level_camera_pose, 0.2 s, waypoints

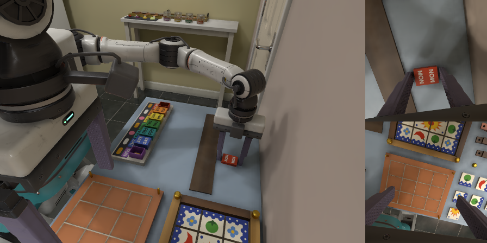R -134 281 169, 0 100 0, -14 0 -99, 128. L 162 491 443, 0 100 0, 95 0 -31, 55. Base. Camera 504, 2 62 78, 100 -3 0
R467570292500600500486500401128 L540623361500600500595500469055 B500500500

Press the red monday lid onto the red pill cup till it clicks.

R466570292 L540623361500600500595500469035
